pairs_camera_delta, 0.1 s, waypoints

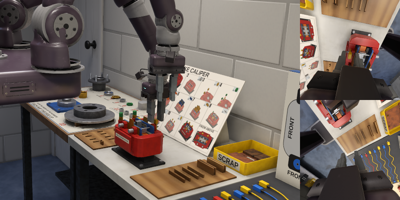R 47 -11 1254, -3 97 25, 98 -2 22, 28. L 19 60 1438, -5 97 26, -84 10 -53, 28. Base. Camera 557, 4 -97 -25

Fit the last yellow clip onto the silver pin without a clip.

R: position x=+0 y=+0 z=+0 rotation rx=+0.0 ry=-0.7 rz=-0.2 | L: position x=-2 y=-31 z=+10 rotation rx=-0.5 ry=+0.0 rz=-0.4 | base forward=+0 left=+0 turn_left=+0.0
